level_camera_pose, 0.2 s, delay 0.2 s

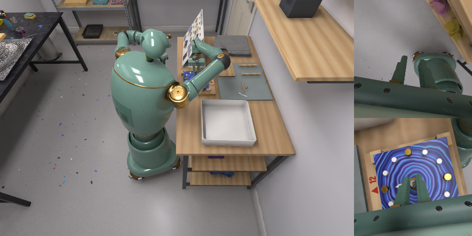R 120 909 1011, 0 87 -49, -100 0 0, 14. L -132 986 1238, -1 100 -1, 57 0 -82, 25. Base. Camera 1797, -1 82 58, 100 2 0
R530727503500587451400500500014 L467746559499600499557500418025 B500500500

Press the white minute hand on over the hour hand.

R530729503500587450400501500000
